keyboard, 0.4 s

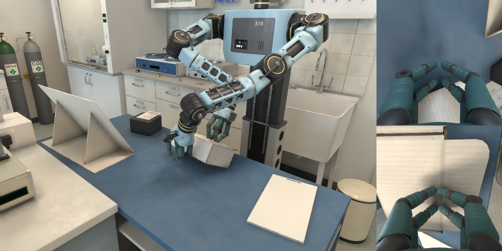R 108 447 970, -41 84 -37, 61 55 57, 3, tips 19 -12 129, 19 7 128, -19 7 128, -19 -10 129. L -42 446 831, -27 90 34, -57 -43 70, 7, tips 18 11 131, 19 -12 131, -19 -11 131, -19 12 132. Base. Camera 1407, 0 38 93, 100 -1 0

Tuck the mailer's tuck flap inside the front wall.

R> a1 r1 s1 i1 l1 z20 thumb 0 -2 1 index 0 5 2 middle 0 6 2 L> a1 r7 s1 x1
